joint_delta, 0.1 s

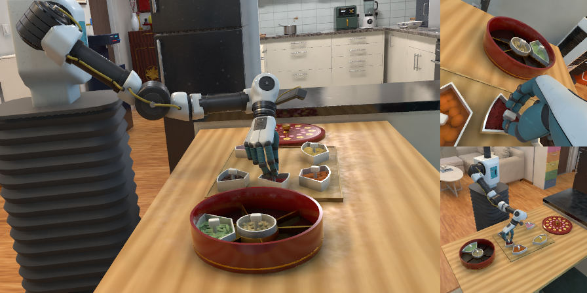R joints 46 -3 46 -39 -101 121, 569 -317 827, 15 -8 -99, -49 -87 0, 19, tips 15 29 125, 24 63 126, 7 63 125, -10 40 66, -21 39 60. Torso joints 339. Base. Camera 365 -1365 1215, 7 96 -28, 99 -9 -8

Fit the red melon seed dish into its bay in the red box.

R499500494501506504494t500505499i500497499m500497499r500500500l500500500 B500500500
